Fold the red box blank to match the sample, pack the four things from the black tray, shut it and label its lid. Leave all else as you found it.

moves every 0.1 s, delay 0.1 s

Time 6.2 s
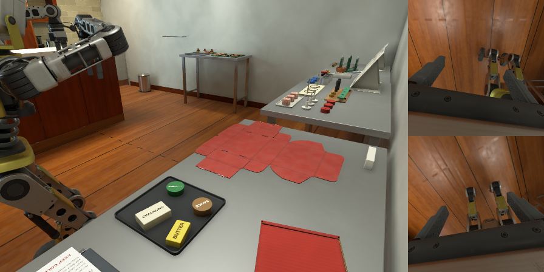C524 R378547528500600500567500426110e423507473 L318534581500600500567500426110e250489561

B525500500
B531500500
B536500500
B542500500
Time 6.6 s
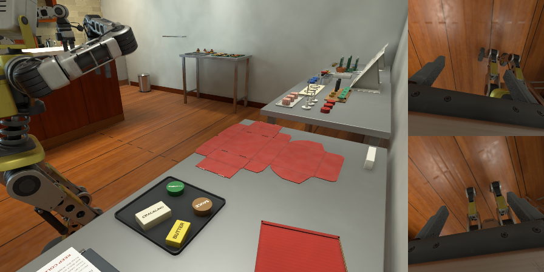C524 R386547535500600500567500426110e431507480 L326534587500600500567500426110e257489568

B547500500
B551500500
B555500500
B560500500
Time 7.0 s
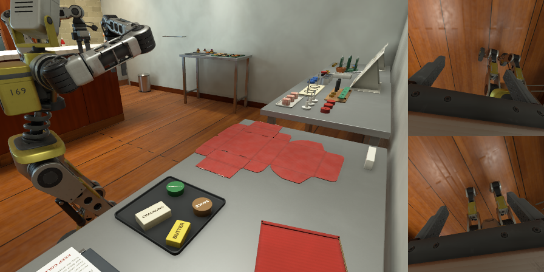C524 R400547548500600500567500426110e445507493 L340534600500600500567500426110e272489581

B564500500
B567500500
B569500500
B571500500
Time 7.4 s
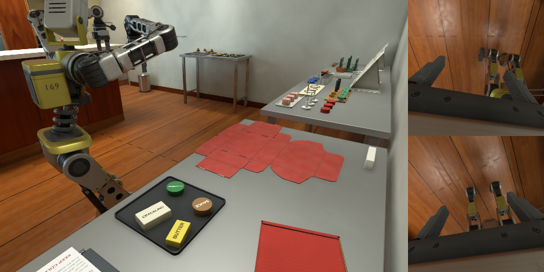C524 R420547566500600500567500426110e465507511 L360534618500600500567500426110e292489599

B573500500
B575500500
B575500500
B575500500
